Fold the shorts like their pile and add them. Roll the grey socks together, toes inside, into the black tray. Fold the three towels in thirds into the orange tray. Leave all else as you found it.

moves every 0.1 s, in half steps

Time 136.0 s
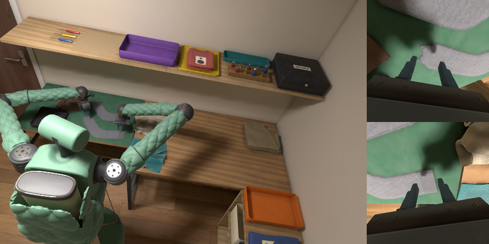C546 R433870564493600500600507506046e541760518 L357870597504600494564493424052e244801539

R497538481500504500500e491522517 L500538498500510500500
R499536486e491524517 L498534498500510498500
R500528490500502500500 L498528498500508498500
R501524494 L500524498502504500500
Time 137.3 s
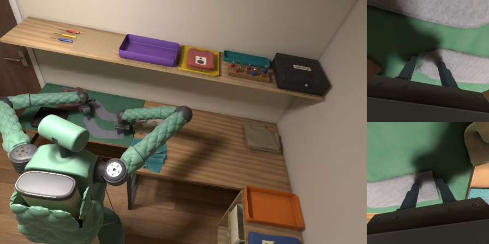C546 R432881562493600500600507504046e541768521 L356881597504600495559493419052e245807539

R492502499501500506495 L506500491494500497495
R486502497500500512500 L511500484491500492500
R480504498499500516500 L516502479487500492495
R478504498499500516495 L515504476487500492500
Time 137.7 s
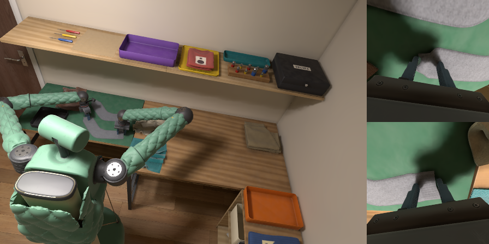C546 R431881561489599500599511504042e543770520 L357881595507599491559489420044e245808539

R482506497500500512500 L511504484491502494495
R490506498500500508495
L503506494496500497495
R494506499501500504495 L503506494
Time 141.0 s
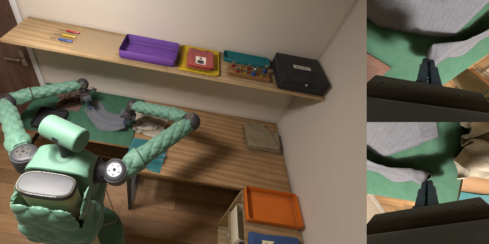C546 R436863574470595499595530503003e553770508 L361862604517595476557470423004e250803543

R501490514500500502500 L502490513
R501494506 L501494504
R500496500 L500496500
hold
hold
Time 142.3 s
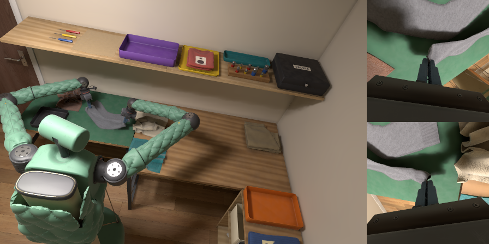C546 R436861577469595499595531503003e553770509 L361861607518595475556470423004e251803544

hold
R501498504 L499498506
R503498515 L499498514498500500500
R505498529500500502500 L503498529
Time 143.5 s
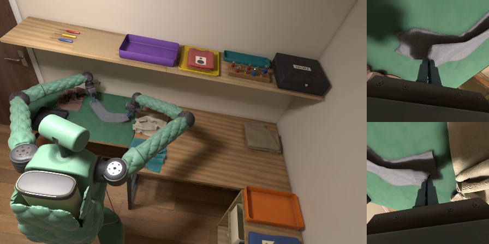C546 R440868602466594498594534503003e546777518 L364868632520594472555466424004e266806553

R505540540e471530533 L505544540
R502540533 L502540533
R503534525 L500534524
R504524513 L499524514
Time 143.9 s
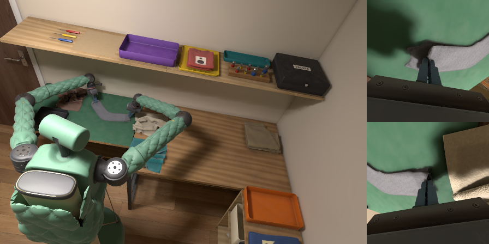C546 R441877609466594498594534503003e542781522 L364877639520594472556466424004e272810556

R500512508 L501514506
R500504502 L500504502
hold
R500498498
hold
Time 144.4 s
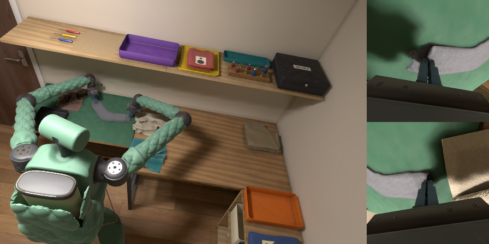C546 R441878610466594499594534503003e542783523 L364879640520594473556466424004e273812556

R500498498500500500538 L498496498500500500540
R502496498500500498500 L498494502502500500540
R507494497501500496500 L495494505504500501540
R511488496501500492500 L490490510506500503540
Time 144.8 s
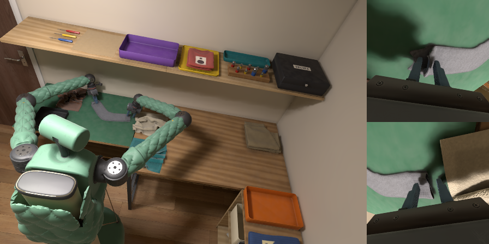C546 R441878610467594499594533504041e542782523 L364878641519595474556467424027e273811556

R515482497500500490500 L487484514509500508521
R511472498500502488500 L488472510509498508500
R504466501500504488500e479476516 L489464504509496508500e509480508
R500460500500504490500e477474516 L489458502507496505500e507478505
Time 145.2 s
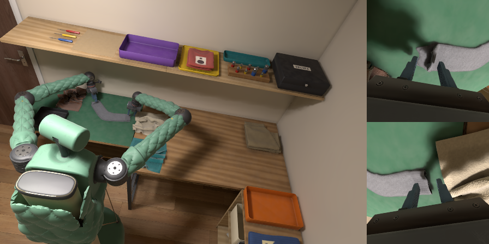C546 R444874610475597499597525502041e541777523 L361874643514597480558475423048e272807556

R498458500500504492500e479480514 L493458503505496505500e513482507
R496468499e481490515 L496468499504498503500
R496478501 L500476500
R500490500500500498500 L500488500502500502500
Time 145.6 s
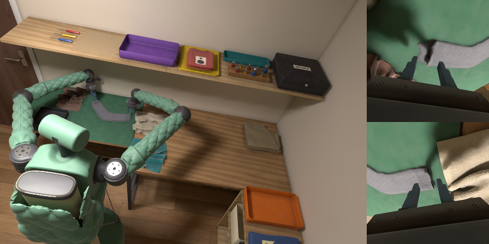C546 R443867610478598500598522500041e539771524 L360867644513598483560479423048e271803556

R500494498
L501498496500500500500
hold
L498496498
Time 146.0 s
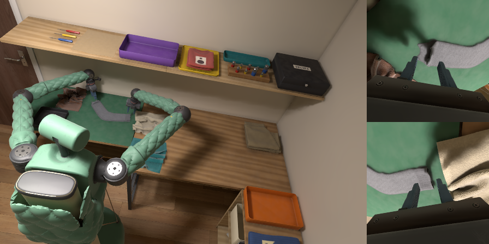C546 R443867610479598500598521500041e539771524 L360867644512598483560479423048e271802556

hold
hold
R500496500 L498496498
hold
hold
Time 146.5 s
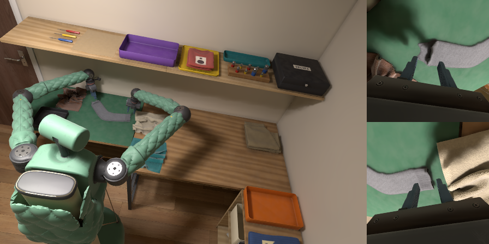C546 R443867610479598500598521500041e539771524 L360866644512598483560479423048e271802556

L500496498
hold
R494494499500502500525 L496494497500498500500
R486490501498506498500 L489488494502494502500
R468480508499512494500 L476478487504490503500
R448470515500518492500 L459466482505484505500
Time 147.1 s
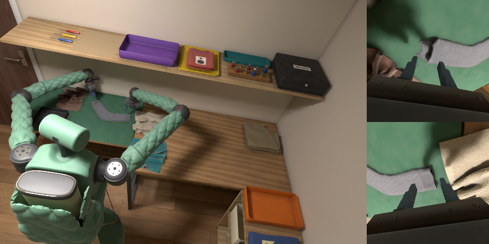C546 R441866611480598500598520497055e536769526 L359865643511598484563481425048e268801555

R427464519498522487500e416472556 L444456475507478507500
R414462525497528485500e397466562 L435450469508474510500
R409464530497530485500e386472564 L431452465508472510500e449474468
R411472532497530485500e383480561 L430452462508472510500e449474466
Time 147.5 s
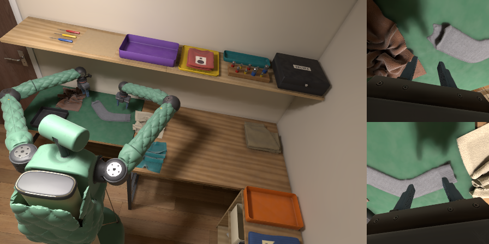C546 R423858617491600500597509476066e517760536 L344855637507599493577490438048e255795547

R411480532499530486500e381488557 L430456462508472510500e452478464
R411488532500532488500e380498553 L430458460508470512500
R410494534499532494500e387514548 L431462457506472509500
R410496534500530498500e394524543 L433464455503476505500
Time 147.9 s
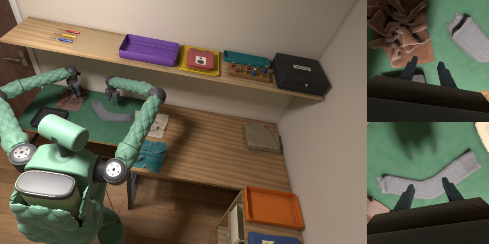C546 R405855624499600500590500456066e494757546 L331848630501600499588498453048e241789536

R410500536500530500500e395530539 L434466453500476502500
R407502538502530500500e389534538 L432466449500476502500
R407506540502532500500e388542534 L431470446500476500500
R407512540502532500500e382548531 L429472444500476500500
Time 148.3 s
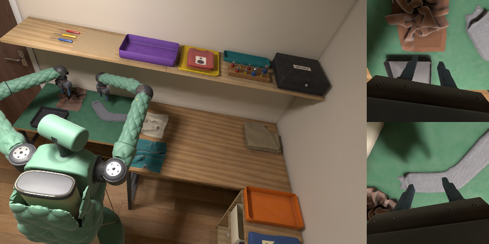C546 R382856634500600500575500434066e473760553 L313841618500600500596500472048e228788524

R413514539502528500500e385554527 L433476445500478500500
R422516536502526500500e392556521 L442478450500480500500
R444514528502520500500e412554516 L458484462498484500500
R464510518500512502500e433544510 L473488472498490502500
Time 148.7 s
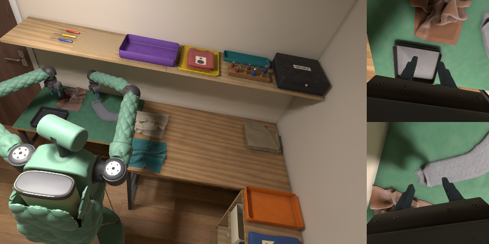C546 R366860641500600500562500422066e453767556 L301837609500600501599500486048e219787511

R484506509500506502500e456534506 L487494483500494502500
R498500502502504500500e473526505
R500496498
hold
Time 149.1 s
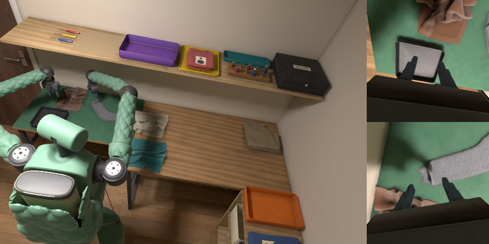C546 R363861643500600500558500419066e450769557 L298836606500600500600500490048e217787509

hold
hold
hold
R505496497 L505496497
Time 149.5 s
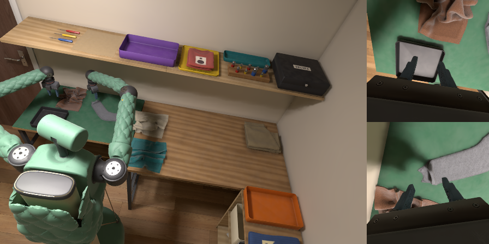C546 R362861643500600500559500419066e450769557 L298836606500600500599500490048e217787509

L507496497
hold
hold
hold
R503504496500500500504
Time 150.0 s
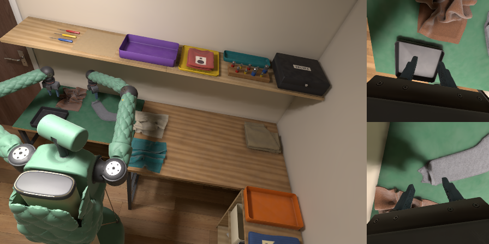C546 R363861643500600500559500419066e450768556 L299836606500600500599500490048e217787509

R501514496
R498528498498500500500
R496540497496500497500
R497546495496500497500
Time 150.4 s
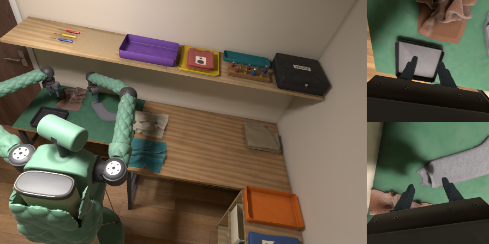C546 R362868643501600498559498419066e448773557 L299836606500600500599500490048e217787509

R499546496496500497500e462552505
R503542496e462548507
R500534498
R501528496
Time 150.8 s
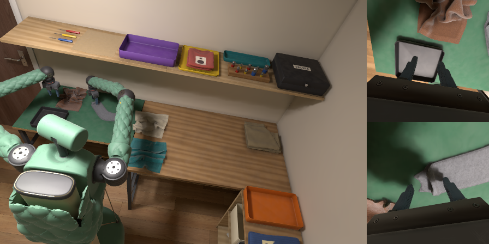C546 R362877643502600497558496419070e445779558 L299837606500600500599500490048e217787509

R503522496
R502512498
R502504498
hold
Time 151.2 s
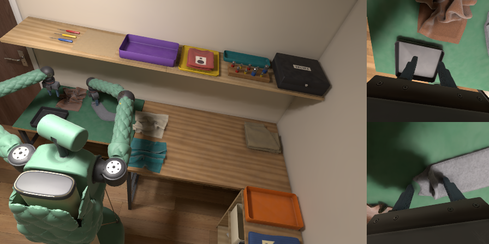C546 R362881642502600496559496419070e445781558 L299836606500600500599500490048e217787509

hold
hold
R505500495500500500496
R508500489498500498500
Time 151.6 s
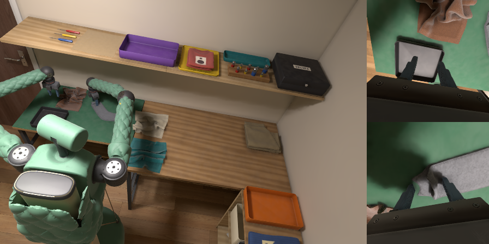C546 R362881642503600496558495419066e445782558 L299837606500600500599500490048e217787509

R516500481495500495496
R521502473491498494500
R519502473493498495496
R514504478495500495500
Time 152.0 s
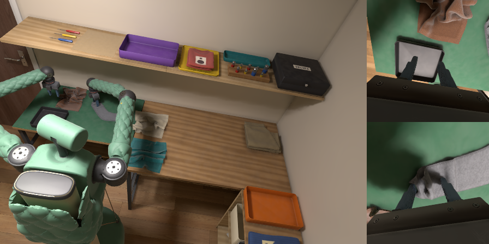C546 R365881638506600493559491420060e447780558 L299836606500600500599500490048e217787509

R511504486494500497496
R508504491494500497500
R505504493496500497496
hold
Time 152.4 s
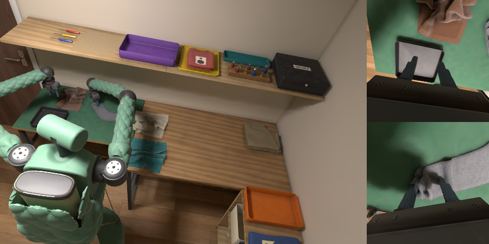C546 R365880638506599492559490420053e448780558 L299836606500600500599500490048e217787509

R505504495496500497496
hold
R505504495498500498496
hold
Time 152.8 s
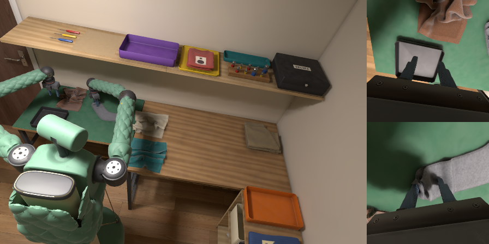C546 R365881638506599492559489420046e447780558 L299836606500600500599500490048e217787509

R505504495498500500496
hold
R505504495498500498496
hold
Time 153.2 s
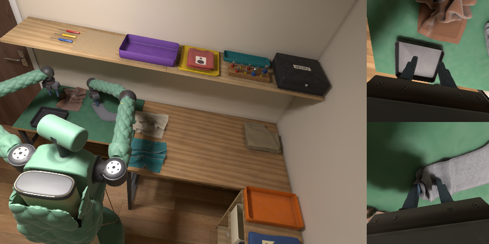C546 R365881638506599492559490420040e448780558 L299836606500600500599500490048e217787509

R503502496496500497496
hold
R503504496498500500496
hold
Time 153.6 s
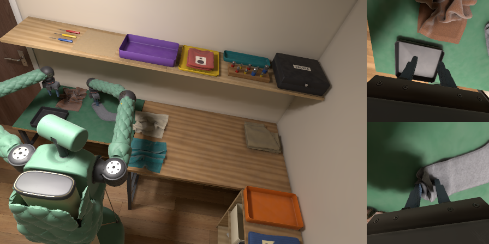C546 R365881638507599491559488420032e447781558 L299836606500600500599500490048e217787510

R503502496500502500496
hold
R503502496498500500496
hold
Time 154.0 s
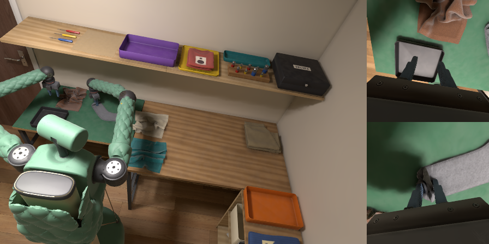C546 R365881637507599490559488420025e447781558 L299836606500600500599500490048e217787509

R503502496500500500496
hold
R502502498500500500496
Re473518501
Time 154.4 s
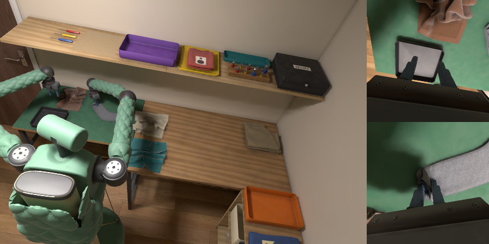C546 R365881637507599490559488420018e447781558 L299836606500600500599500490048e217787509

R502502498500500500496
hold
R500502498502500500496
hold
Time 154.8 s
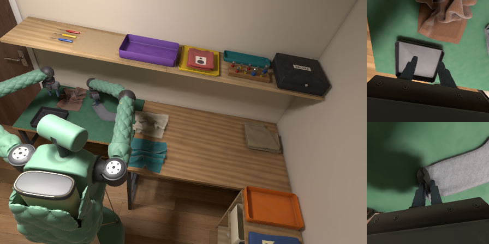C546 R366881637507599490558488420012e446780558 L299836606500600500599500490048e217787510

R500502500502500500497
hold
R500502500500500502497
hold
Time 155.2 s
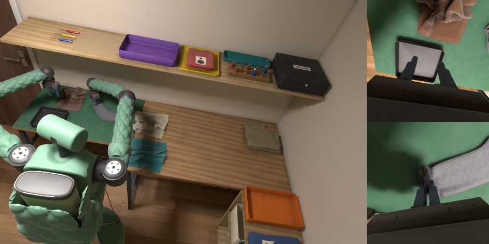C546 R366881637507599489558487420007e446780558 L299836606500600500599500490048e217787510

hold
R500502498502500500500
hold
R500502498502500500497
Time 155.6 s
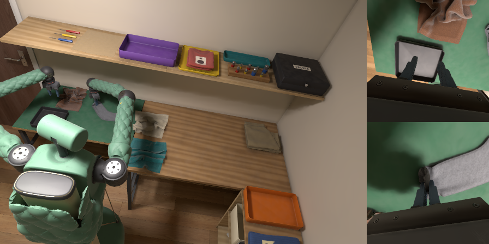C546 R366881637507599490558487420007e446780558 L299836606500600500599500490048e217787509

hold
R503502496
hold
R503500496
hold
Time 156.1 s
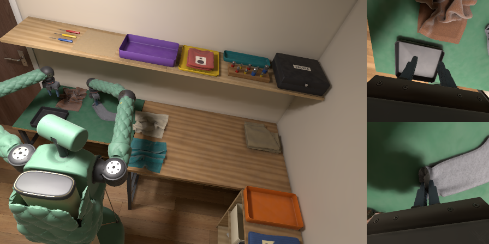C546 R366881637507599490558488420006e446780558 L299836606500600500599500490048e217787509

hold
hold
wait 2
R501498496504500503500
R503496496507500505500
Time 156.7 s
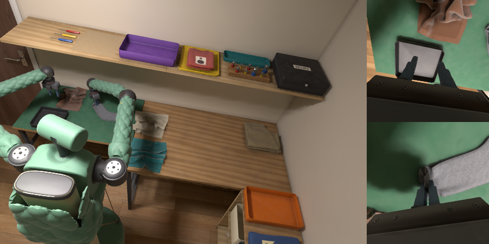C546 R366881637506599492558490420006e447779558 L299836606500600500599500490048e217787509

R503494496513500508500
R503490496518500514500
R503484496521500516500
R503482496523500519500
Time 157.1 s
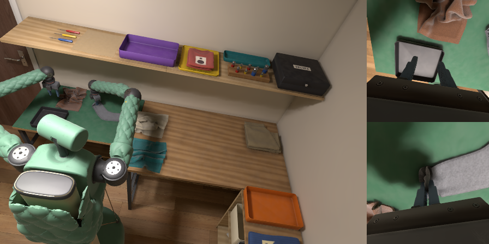C546 R366879637499600503559503419006e456774557 L299836606500600500599500490048e217787509

R503484494525500519500
R503484496527500519500
R505486495527500519500e534486494
R505488493525500519500e530486493
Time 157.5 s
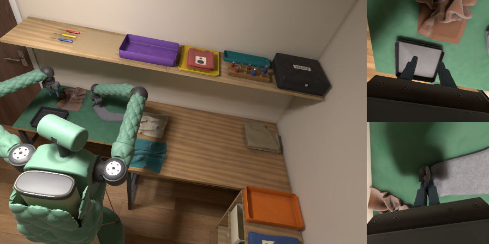C546 R367877636483595525556530423006e467767555 L299836606500600500599500490048e217787509

R505486493525500519500
R505488493525500519500e533506496
R506488491527500521500e547524497
R508492489525500519500e553544500
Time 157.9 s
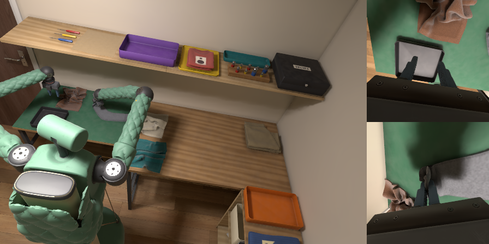C546 R368875635470586542550551430006e477764553 L299837606500600500599500490048e217788509

R506494491525498519500e557560500
R506496491525498519500e565584500
R507500487527500519500e576610496
R508502489527500519500e573626491
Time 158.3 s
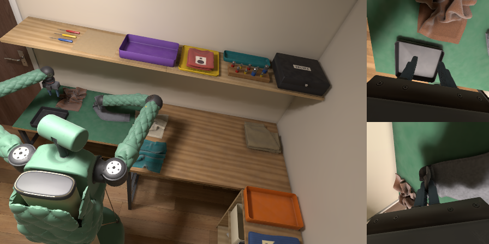C546 R368874633460574554544567440006e493778551 L299836606500600500599500490048e217787509

R508506489525500519500e563636487
R506504491521500516500e552632483
R505502493516500511500e533604486 Le508504514
R503504494509500506500e516576489
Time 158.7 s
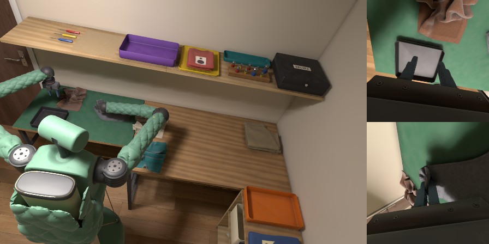C546 R370876631453560565535580452006e506803547 L299836606500600500599500490048e217789509

R502494498506500503500
hold
hold
hold
hold
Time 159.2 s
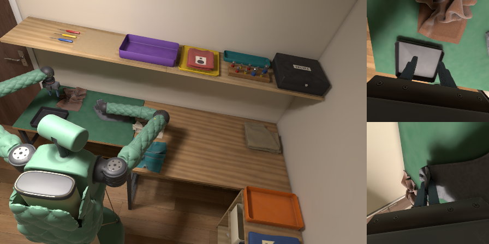C546 R370876631452558566534581453006e508807546 L299836606500600500599500490048e217787509

hold
R500498498
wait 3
R503496494500500500510e496510501
R506496489498500498500e498514500
R512496482495500495500e505510497
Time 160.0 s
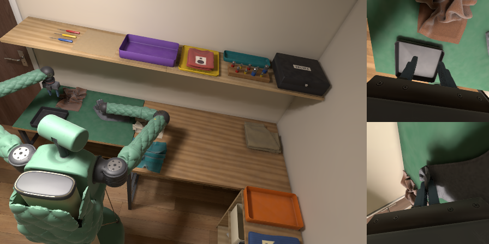C546 R370876630453559565535580452014e508808546 L299837606500600500599500490048e217788509

R517492477493500495500e507498497
R519492475491500494500
R517492477491500494500
R511492484
